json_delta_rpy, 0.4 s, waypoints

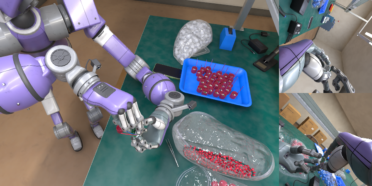R 602 126 1048, 56 8 -82, 71 47 53, 6, tips 15 33 124, 15 63 125, 6 45 63, -10 43 56. L 611 139 1030, -4 -67 74, -65 58 49, 16, tips 14 -29 124, 24 -59 125, 5 -61 125, -10 -43 56. Camera 777 36 1453, -51 32 -80, 52 85 1

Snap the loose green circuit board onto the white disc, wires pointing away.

{"right": {"position": {"x": 1.4, "y": -0.1, "z": -1.0}, "grip": 0.00, "thumb": {"thumb_x": 1.5, "thumb_y": 10.1, "thumb_z": -2.9}, "index": {"index_x": 1.1, "index_y": -8.9, "index_z": -2.6}, "ring": {"ring_x": 0.0, "ring_y": 0.0, "ring_z": -0.1}}, "left": {"position": {"x": 0.1, "y": 0.0, "z": 0.1}, "grip": 0.02, "thumb": {"thumb_x": 2.0, "thumb_y": -15.0, "thumb_z": -4.0}, "index": {"index_x": -0.8, "index_y": 3.6, "index_z": -0.7}, "middle": {"middle_x": 0.6, "middle_y": 10.0, "middle_z": -4.1}, "ring": {"ring_x": 0.0, "ring_y": -0.1, "ring_z": 0.0}}}
